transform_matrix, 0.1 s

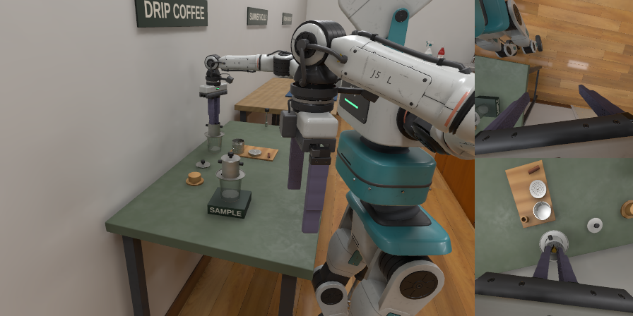R 541 -568 145, 0 0 -100, 65 76 0, 18. L 339 345 278, 0 0 -100, 0 100 0, 128. Base. Camera 462 821 564, -2 -92 -40, -100 1 2
right matrix: -0.757 0.653 -0.002 0.541 0.653 0.757 0.003 -0.568 0.003 0.001 -1.000 0.145; gripper: 0.018
left matrix: -1.000 0.001 -0.003 0.339 0.001 1.000 0.003 0.345 0.003 0.003 -1.000 0.278; gripper: 0.128
base: 0.000 0.000 0.000

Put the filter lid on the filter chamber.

right matrix: -0.757 0.653 0.004 0.542 0.653 0.757 -0.008 -0.564 -0.008 -0.004 -1.000 0.171; gripper: 0.050
